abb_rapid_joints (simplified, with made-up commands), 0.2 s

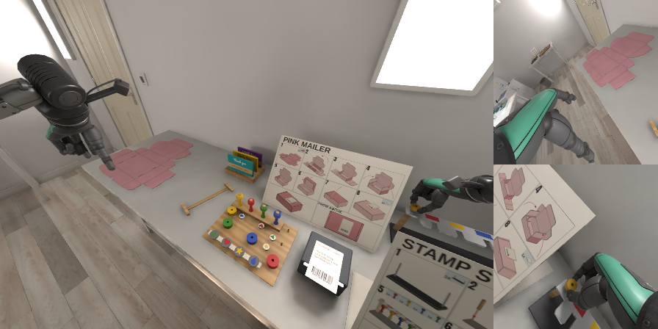R joints 79 76 -86 80 90 -40 2, 562 -472 140, 3 5 -100, 100 4 3, 9, tips 15 30 124, 15 62 126, 7 45 62, -10 43 56, -22 42 51. L joints 112 85 -91 116 60 -106 88, 427 452 327, 1 0 -100, -42 -91 -1, 96, tips 15 12 123, 24 -106 124, 6 -107 125, -10 -40 66, -21 -39 59. Torso joints 297. Base. Head 9 31. Camera 121 13 569, 80 13 -58, 15 -99 -1
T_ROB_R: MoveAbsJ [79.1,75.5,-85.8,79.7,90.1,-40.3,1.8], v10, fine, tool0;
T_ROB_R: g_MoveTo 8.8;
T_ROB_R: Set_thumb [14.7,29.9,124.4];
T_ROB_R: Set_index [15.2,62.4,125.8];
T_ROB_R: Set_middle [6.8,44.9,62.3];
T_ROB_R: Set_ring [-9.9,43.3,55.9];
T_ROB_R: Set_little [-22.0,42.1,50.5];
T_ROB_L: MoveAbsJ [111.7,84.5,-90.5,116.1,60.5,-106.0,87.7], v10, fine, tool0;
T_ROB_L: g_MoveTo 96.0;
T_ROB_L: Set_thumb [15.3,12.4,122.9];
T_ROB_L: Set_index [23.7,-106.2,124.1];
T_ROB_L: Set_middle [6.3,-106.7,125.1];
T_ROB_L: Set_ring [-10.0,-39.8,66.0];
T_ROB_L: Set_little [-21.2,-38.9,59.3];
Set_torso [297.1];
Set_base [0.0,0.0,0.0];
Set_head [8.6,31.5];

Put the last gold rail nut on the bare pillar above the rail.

T_ROB_R: MoveAbsJ [78.8,75.4,-85.8,79.6,90.2,-40.0,1.7], v20, fine, tool0;
T_ROB_R: g_MoveTo 0.0;
T_ROB_R: Set_thumb [16.4,46.5,119.5];
T_ROB_R: Set_index [17.9,45.6,120.0];
T_ROB_R: Set_ring [-10.0,43.5,55.9];
T_ROB_R: Set_little [-21.5,41.7,50.8];
T_ROB_L: Set_thumb [16.2,12.3,122.8];
T_ROB_L: Set_index [23.8,-106.2,124.2];
T_ROB_L: Set_middle [5.5,-106.3,125.0];
T_ROB_L: Set_ring [-10.0,-39.9,66.1];
T_ROB_L: Set_little [-21.0,-38.9,59.3];
Set_head [8.5,31.5];
